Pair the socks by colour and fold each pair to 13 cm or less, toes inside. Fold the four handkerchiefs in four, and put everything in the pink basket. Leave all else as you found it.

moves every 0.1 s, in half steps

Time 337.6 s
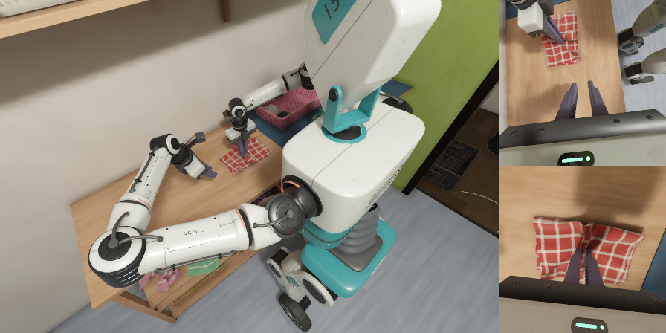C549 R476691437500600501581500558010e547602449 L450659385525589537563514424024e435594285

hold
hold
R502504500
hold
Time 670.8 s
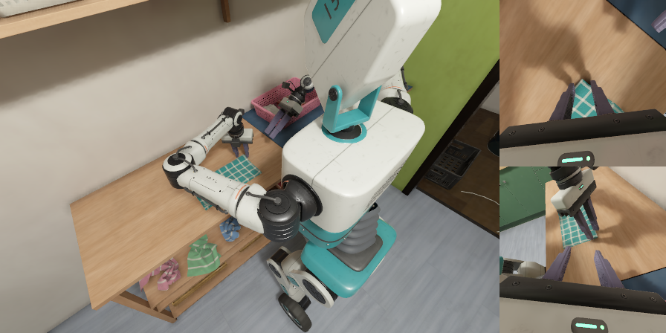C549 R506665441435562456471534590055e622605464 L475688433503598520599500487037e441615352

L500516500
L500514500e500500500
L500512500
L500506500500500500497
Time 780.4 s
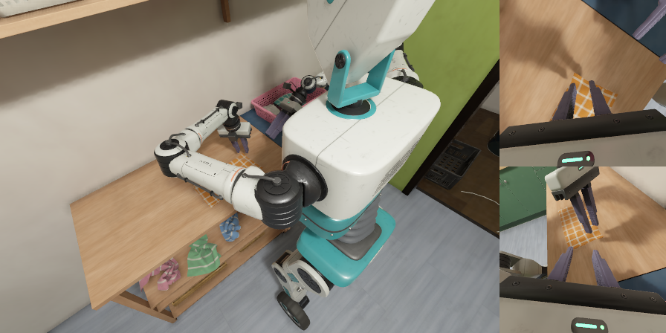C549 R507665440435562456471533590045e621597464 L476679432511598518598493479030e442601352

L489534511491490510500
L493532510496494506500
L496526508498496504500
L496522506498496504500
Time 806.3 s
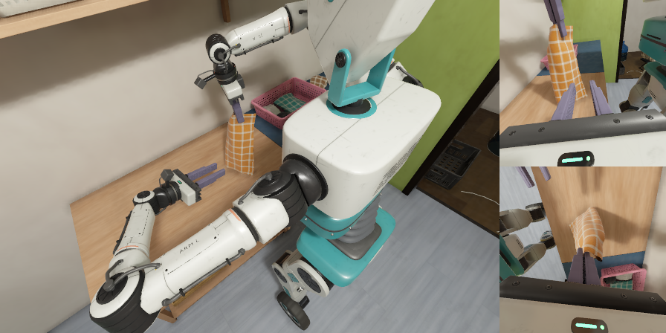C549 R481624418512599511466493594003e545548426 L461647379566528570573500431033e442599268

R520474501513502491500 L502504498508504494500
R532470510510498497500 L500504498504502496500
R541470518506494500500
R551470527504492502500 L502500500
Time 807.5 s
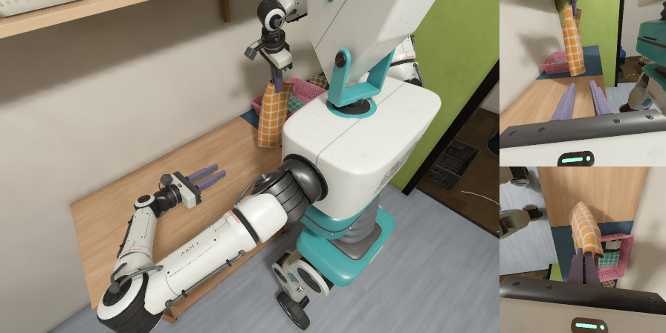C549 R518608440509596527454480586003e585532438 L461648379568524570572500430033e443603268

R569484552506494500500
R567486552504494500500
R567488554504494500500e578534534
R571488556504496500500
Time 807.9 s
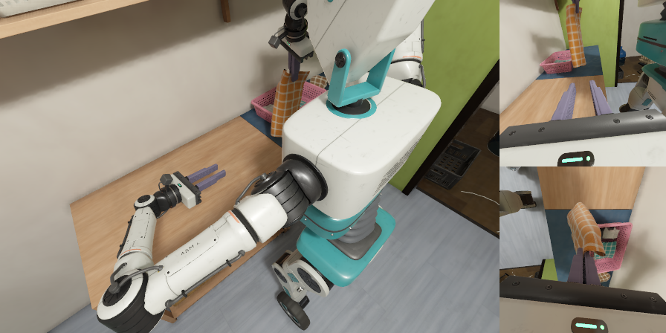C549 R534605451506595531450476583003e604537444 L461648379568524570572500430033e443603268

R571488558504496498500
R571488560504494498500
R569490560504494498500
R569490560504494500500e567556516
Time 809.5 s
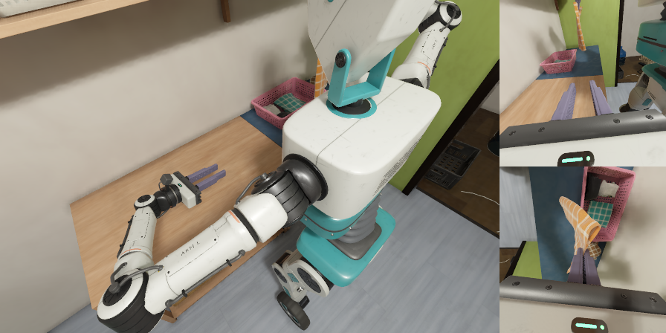C549 R576596493500592540440468573003e641568449 L461648379568524570572500430033e443603268

R507492526502498500500
R503496512
hold
hold
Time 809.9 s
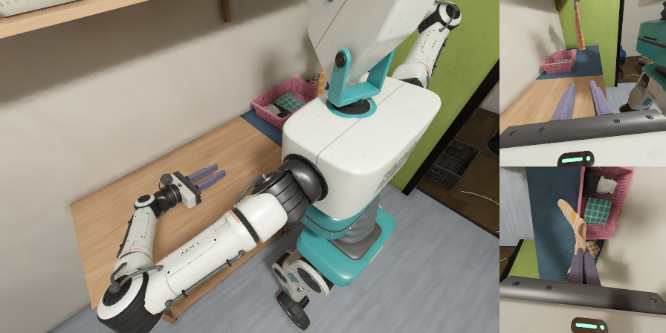C549 R577595496499592540439468573003e641568449 L461648379568524570572500430033e443603268

hold
hold
hold
hold
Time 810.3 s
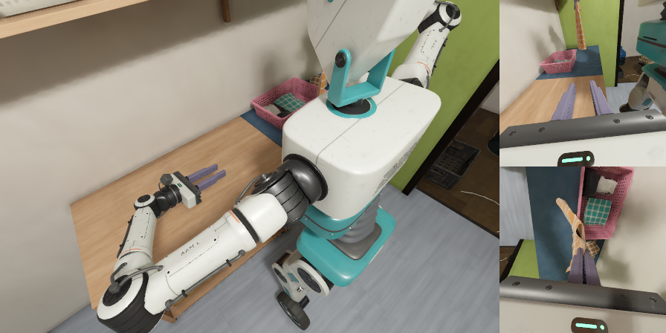C549 R577595496499592540439468573003e641568449 L461648379568524570572500430033e443603268

hold
hold
hold
hold
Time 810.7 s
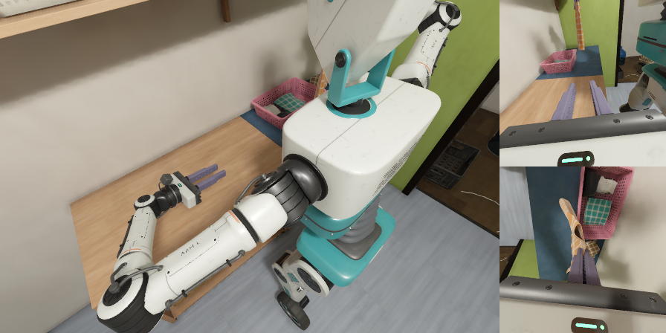C549 R577595496499592540439468573003e641568449 L461648379568524570572500430033e443603268

hold
hold
hold
hold
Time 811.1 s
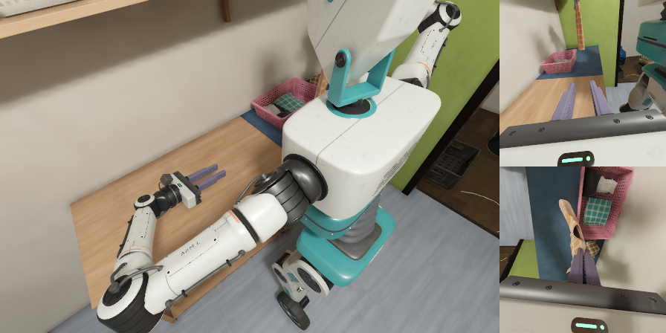C549 R577595496499592540439468573003e641568449 L461648379568524570572500430033e443603268

hold
hold
hold
hold
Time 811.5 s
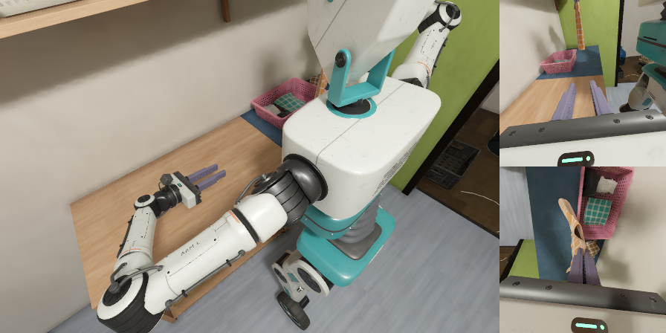C549 R577595496499592540439468573003e641568449 L461648379568524570572500430033e443603268

hold
hold
R487500515506502502500
R474502531510504507500
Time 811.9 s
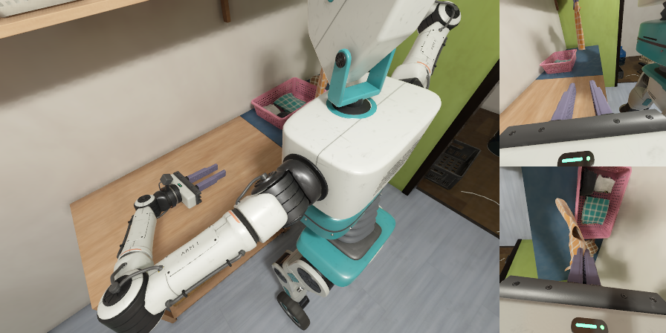C549 R575595499499590543441465572003e641568449 L461648379568524570572500430033e443603268

R468502534512506507500
R470504532514506507500
R472504531514506507500
R474504531512506507500
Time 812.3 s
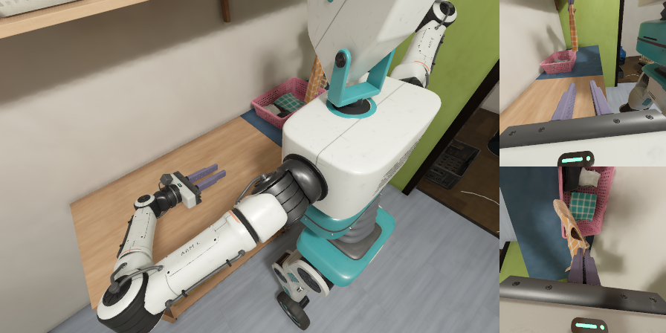C549 R570596505497586550445456572003e638567451 L461648379568524570572500430033e442603268

R474504531512506507500
R474506529512506507500
R477506527510504509500
R477506527508504508500
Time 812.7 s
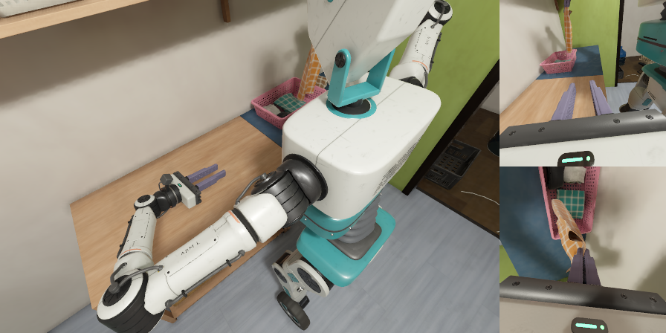C549 R563597512494582557452447570003e636566452 L461648379568524570572500430033e442603268

R476506529506504506500
R476508529504504506500
R477510525504502506500
R481510521504502506500
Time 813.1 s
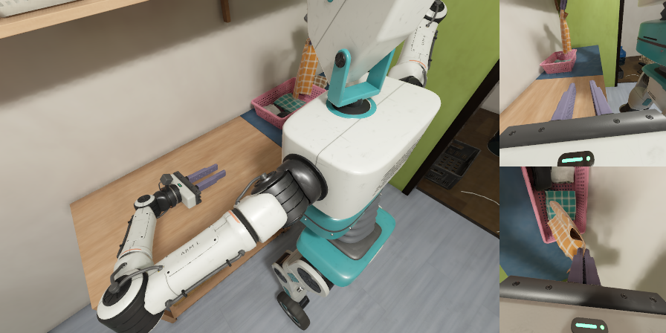C549 R558599518492580560456443570003e632566454 L461648379568524570572500430033e442603268

R485512515504504506500
R489514509504504506500
R494516504500502502500
R500518500494500496500
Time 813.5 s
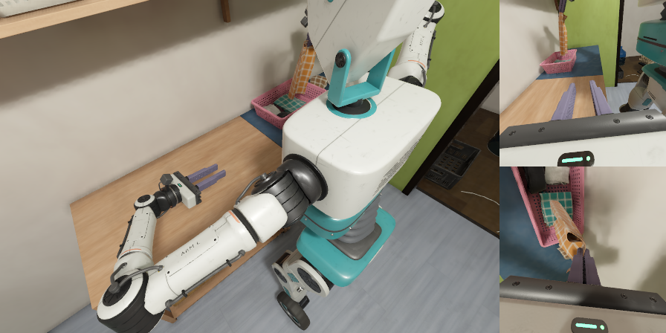C549 R557602520492579561459441570003e631566455 L461648379568524570572500430033e442603268

R500522498492500494500e490490501
R500526498492500494500
R502528498492500494500
R502530498492500494500
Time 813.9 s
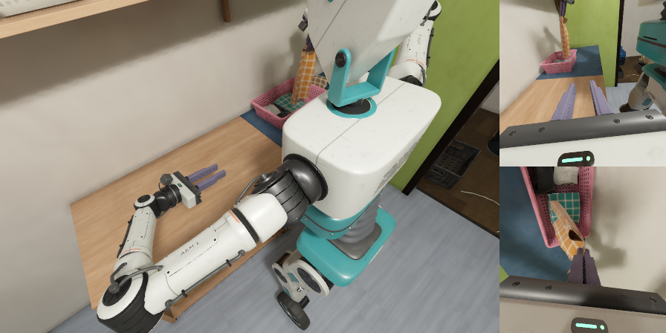C549 R557608519496583556456449574003e629565456 L461648379568524570572500430033e442603268

R500520498494500496500
R500506500
hold
hold
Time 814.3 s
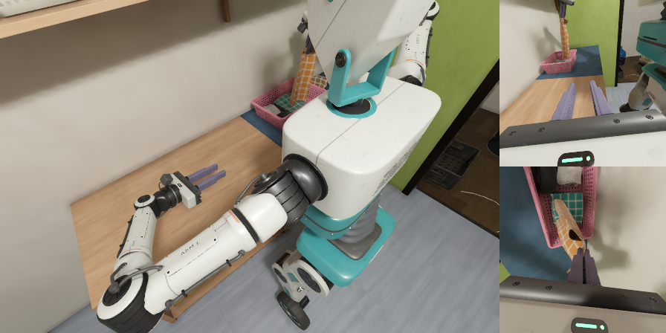C549 R557610519497584554455450575003e628565456 L461648379568524570572500430033e442603268

hold
hold
hold
hold
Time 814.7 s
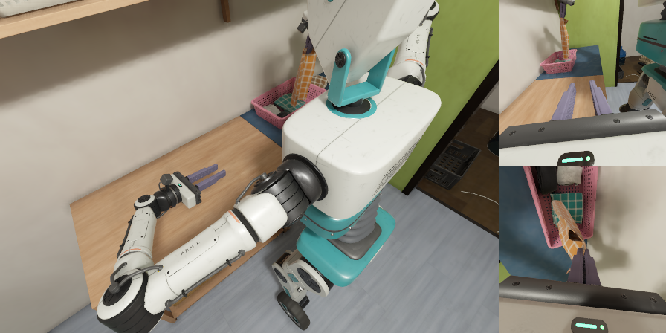C549 R557610519497584554455450575003e628565456 L461648379568524570572500430033e442603268

hold
hold
hold
hold
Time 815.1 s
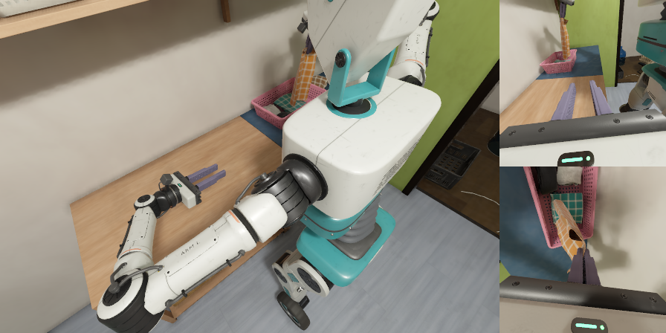C549 R557610519497584554455450575003e628565456 L461648379568524570572500430033e442603268

hold
hold
hold
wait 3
R502502494496500498500
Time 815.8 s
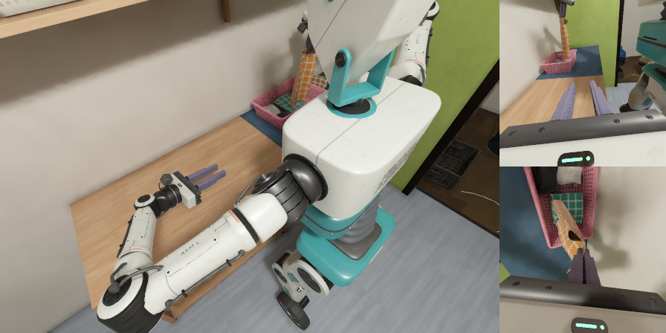C549 R557610519497584554455450575003e628565456 L461648379568524570572500430033e442603268

R505504490490498493500
R505506490488498491500
R503508490488498491500
R500508492488498491500
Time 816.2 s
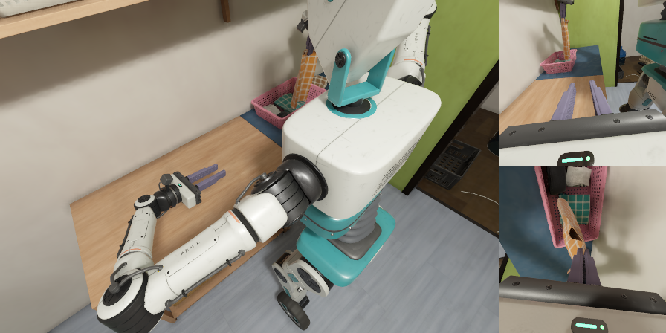C549 R558611517501588547452459577003e625564457 L461648379568524570572500430033e442603268

R500508494490500493500
R500510496490498493500
R502512498488498491500
R500512500490498493500
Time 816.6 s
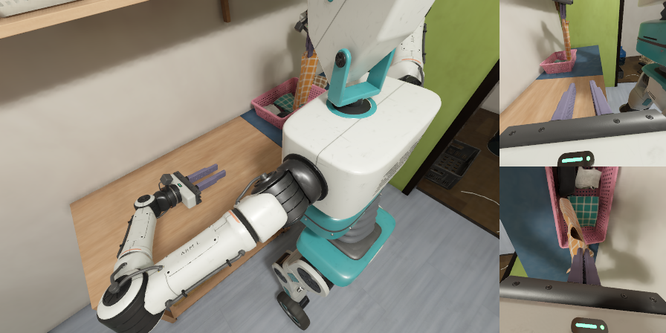C549 R558614516506592540449469580003e621563458 L461648379568524570572500430033e442603268

R496512502492498494500
R498516502494500494500
R496518504494500494500
R496518506492498494500
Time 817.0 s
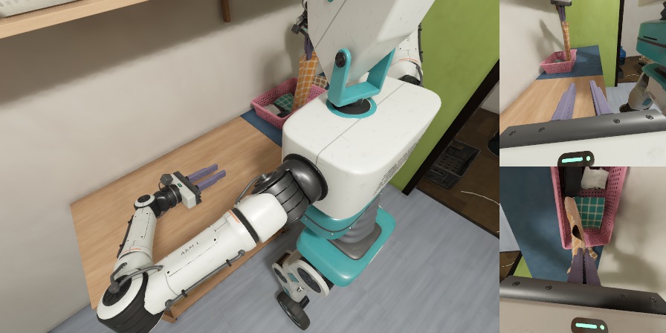C549 R557617517510593535447475581003e617562459 L461648379568524570572500430033e443603268

R494518508494498496500
R491518510498498498500
R491518514
R487518519502496500500
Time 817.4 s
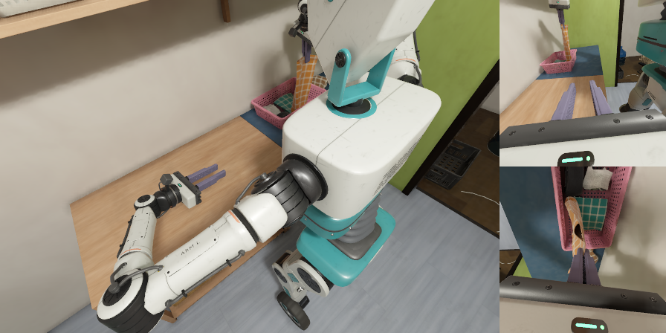C549 R556621519512594533445479581003e613563460 L461648379568524570572500430033e443603268

R483520523
R479520527502496500500
R479518527e472500504
R487510517
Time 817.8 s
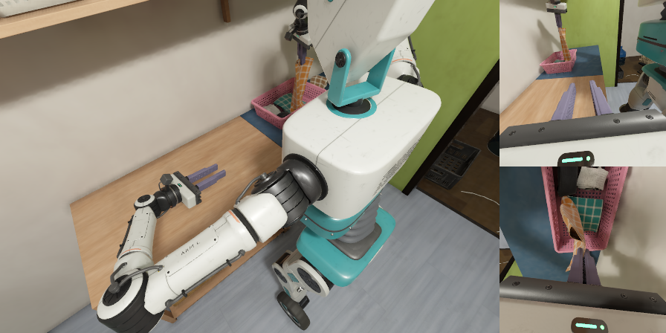C549 R551625525511593534443478579003e607564462 L461648379568524570572500430033e443603268

hold
hold
hold
hold
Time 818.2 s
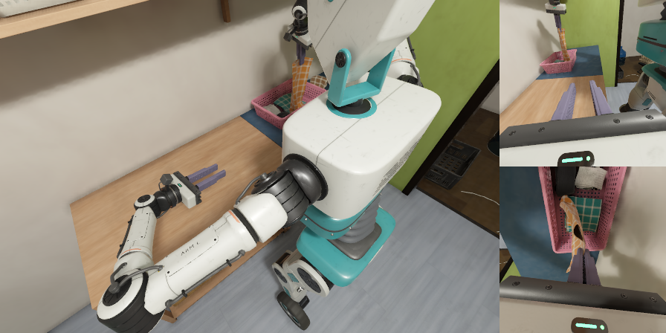C549 R551626525511593534443478579003e607564462 L461648379568524570572500430033e443603268

hold
hold
hold
hold
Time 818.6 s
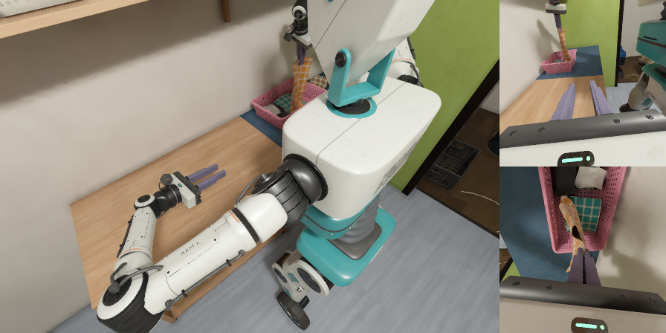C549 R551626525511593534443478579003e607564462 L461648379568524570572500430033e442603268

hold
hold
hold
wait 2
R489508513502498502500
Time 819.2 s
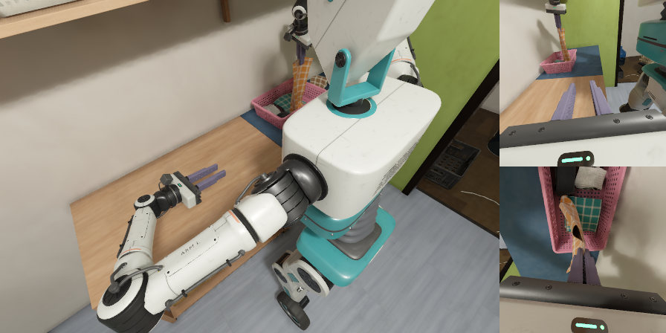C549 R551626526511593534443477579003e607564462 L461648379568524570572500430033e442603268

R481518525502498504500
R476522529502498504500
R477524527504496504500
R479524527504496504500
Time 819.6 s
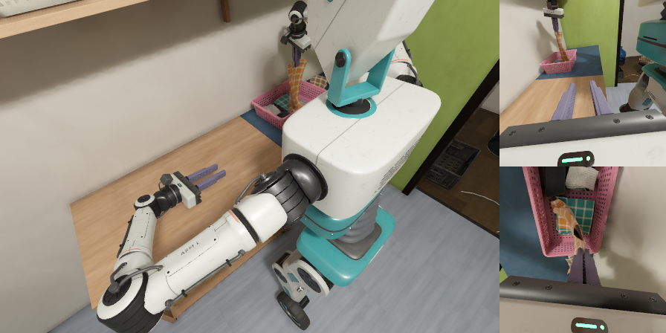C549 R546631532507593536442474577003e602567463 L461648379568524570572500430033e442603268

R479526527504496504500
R479528527504498504500
R479528527504498504500
R479530527504496506500
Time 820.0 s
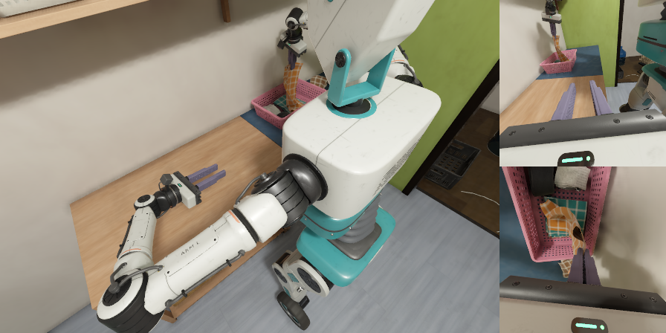C549 R541637538503592538441471576003e598570465 L461648379568524570572500430033e443603268

R479532525506496506500
R481536525508498506500
R481536525508498508500
R483538525508496508500
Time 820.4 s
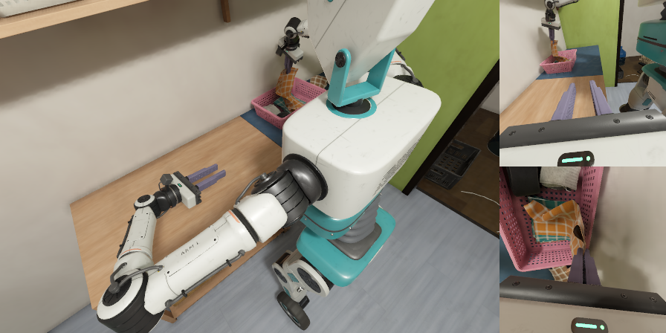C549 R536645543498590543442464573003e595575466 L461648379568524570572500430033e443603268

R483542525506496506500
R483544523506498506500
R481540521508498506500
R489524513506498504500
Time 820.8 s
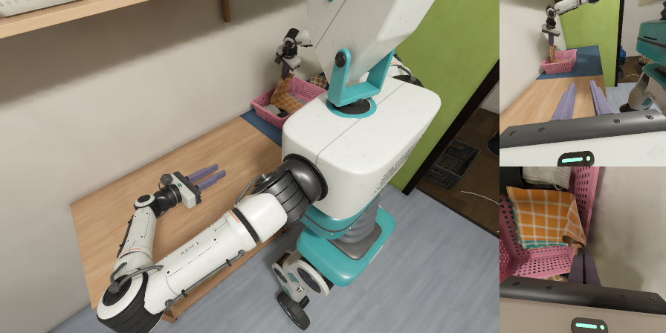C549 R533654548493588547442458570003e593581467 L461648379568524570572500430033e443603268

R496508504502498502500
R500500500
hold
hold
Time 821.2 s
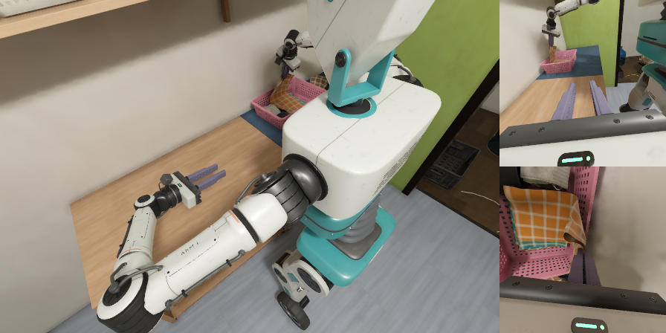C549 R533654548492588547442458569003e593581467 L461648379568524570572500430033e443603268

hold
hold
hold
hold
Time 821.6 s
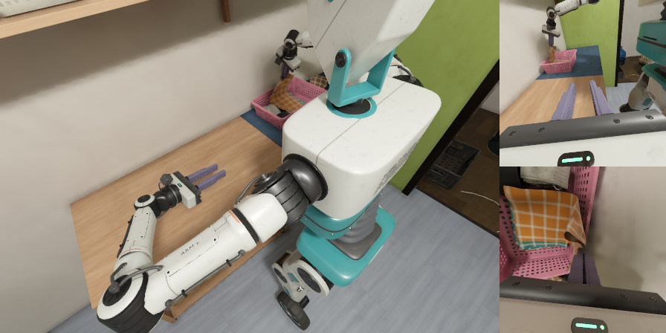C549 R533654548492588547442458569003e593581467 L461648379568524570572500430033e442603268

R505506488
R511512475500502502500
R514516471502502502500
R515516473502502502500
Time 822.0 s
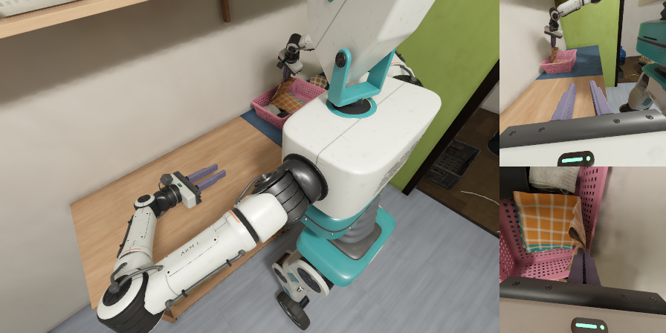C549 R535657543492587548443456569003e598580467 L461648379568524570572500430033e442603268

R513520473500502502500
R513520475500502502500
R513520477502502502500e532510500
R515522477502502504500e532512498
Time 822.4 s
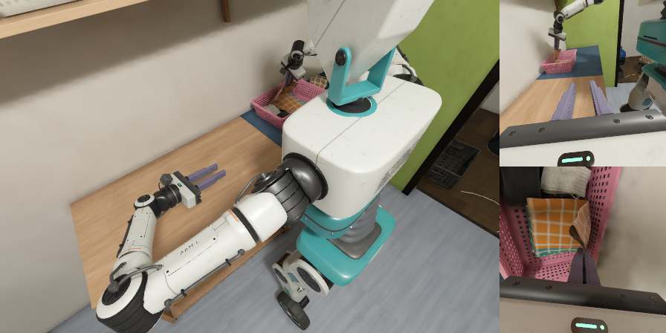C549 R538661538491587549445454570003e605581467 L461647379568524570572500430033e442602268

R515524477
R513522477502500502500
R511520479
R513526479502500502500
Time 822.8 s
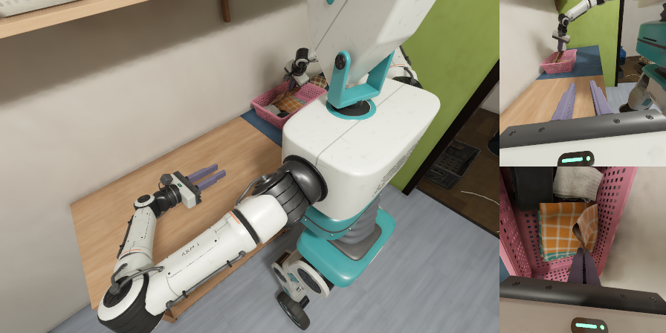C549 R541666533489586550446452569003e610583466 L461647379568524570572500430033e443603268

R513524479502500504500
R513522481502500504500e532522496 L500500500
R511522483502498504500
R511522485502498504500
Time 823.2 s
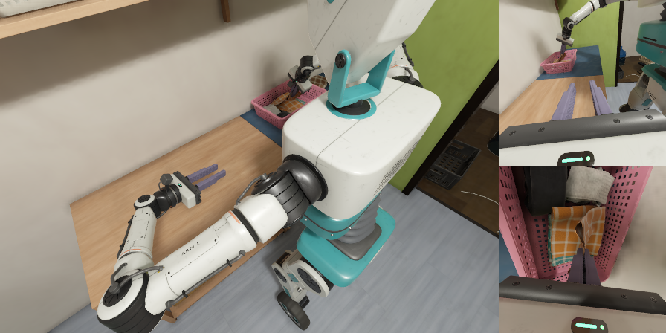C549 R544671529486584552447450568003e616587465 L461647379568524570572500430033e443603268

R509516486504500504500
R507514486
R509516488500498502500
R509516490500498504500
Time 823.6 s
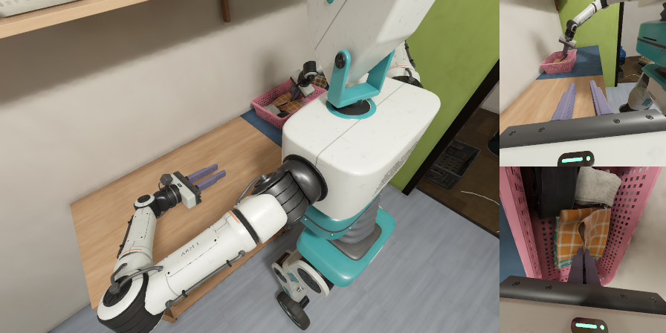C549 R545675526484583553448447567003e620588464 L461648379568524570572500430033e443603268

R506512492502500504500
R504508494502500502500
R502506496
hold
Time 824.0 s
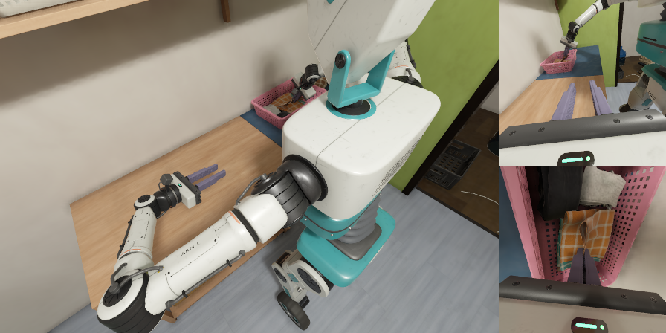C549 R546676525483583554449446566003e622589464 L461648379568524570572500430033e443603268

hold
hold
R504504496
R506510492500500500505
hold
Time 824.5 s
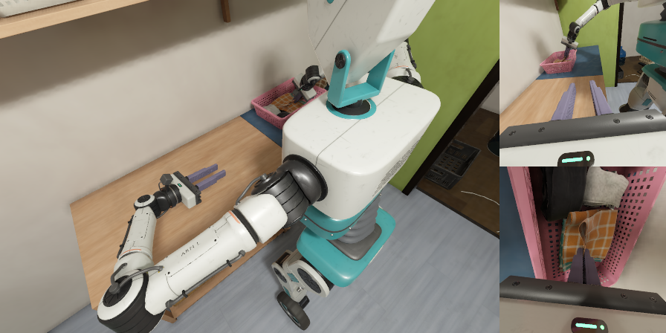C549 R547678524483583554448446567003e622590464 L461648379568524570572500430033e443603268

R502504498500500500509
hold
R500500500500500500506
hold
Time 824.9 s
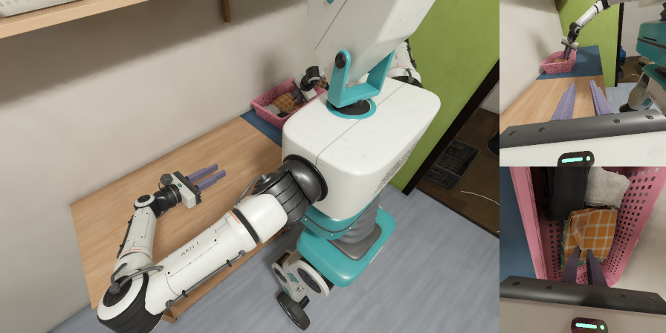C549 R547678524483583554449446566018e622590464 L461648379568524570572500430033e443603268

R500498498
R500490494
R503480486
R505470478
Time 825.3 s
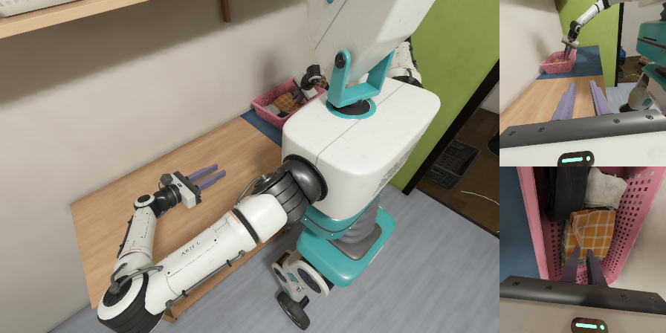C549 R548675522483583554449446566018e624590463 L461648379568524570572500430033e443603268

R508460472
R510454470
R513454473500502502503
R517458483498510506500
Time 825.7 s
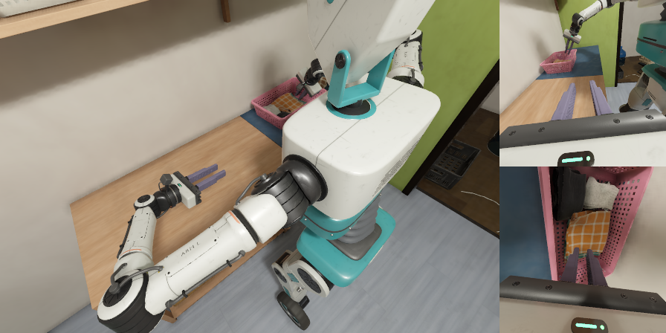C549 R550665516482582554450445567018e631588460 L461648379568524570572500430033e443603268

R523462491495518510504
R530462500495522510500
R538462506495522510500
R543460512495522512500
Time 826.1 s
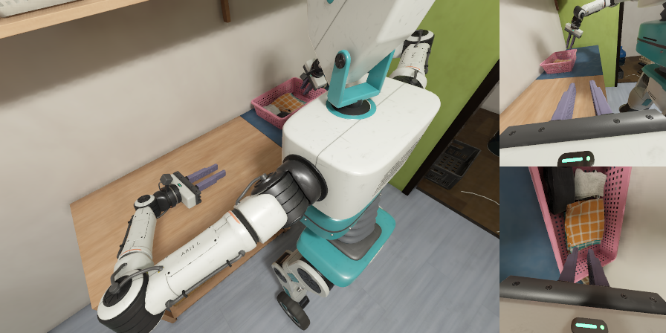C549 R557656516484583554466444576022e637588457 L461648379568524570572500430033e443603268

R545464514495522512500
R528478510
R510492505500504502503
hold
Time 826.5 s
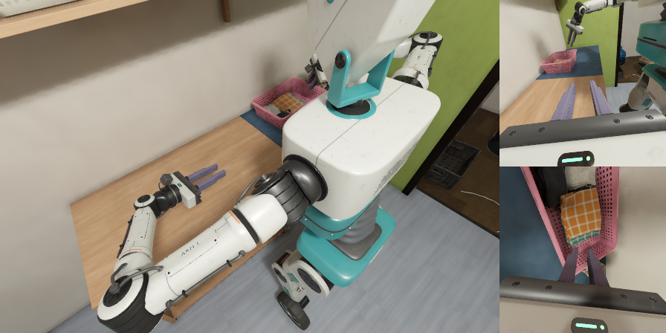C549 R562652518485583554475444579023e642589453 L461648379568524570572500430033e443603268

hold
hold
hold
R517500513498512506500
R535500528495526514500
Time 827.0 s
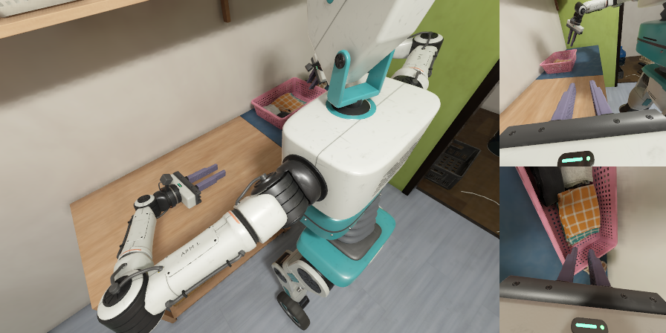C549 R565652520486583554482444581025e643589453 L461648379568524570572500430033e443603268

R540502534493530516500
R536500534495530516503
R536500532495530516500
R534500532495530516504
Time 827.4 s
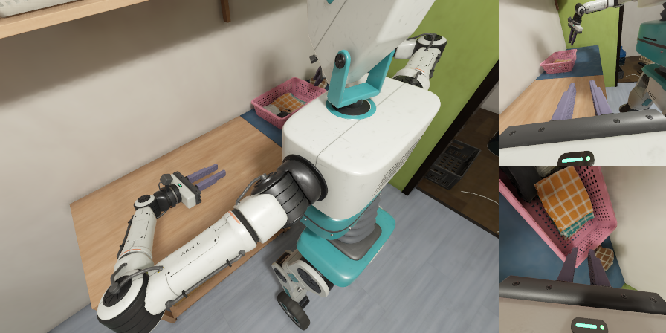C549 R573653527488584553508447585028e645590451 L461648379568524570572500430033e443603268

R534498532495530516500
R532500530495530516500
R530500530493528516500
R530500530493528516500
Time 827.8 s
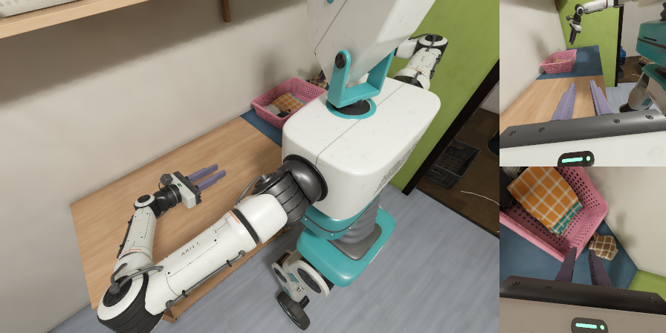C549 R580652534489585552533454582029e646591451 L461648379568524570572500430033e443603268

R528500530495530514500
R527500527495530514503
R525500527495530516500
R523504527495528516500
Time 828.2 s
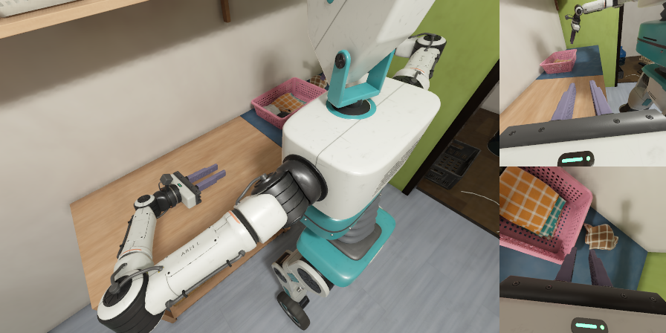C549 R586653540491586551557463574029e645591452 L461648379568524570572500430033e443603268

R523508525495528514500
R523512525495528514500
R521516527495528516500
R519518527495528516500
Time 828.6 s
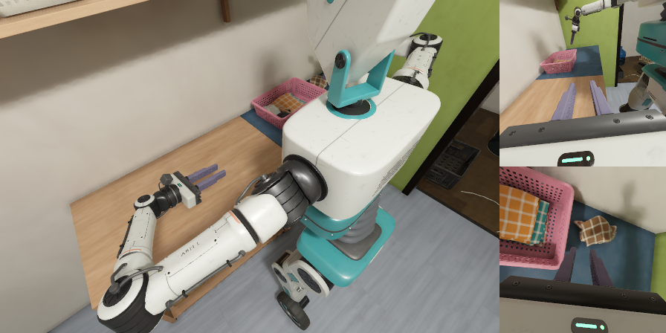C549 R591656546491587549575473561032e643591453 L461648379568524570572500430033e443603268

R519520525495528514500
R517522525495530516500
R517528525495530516500
R515530527495528514500
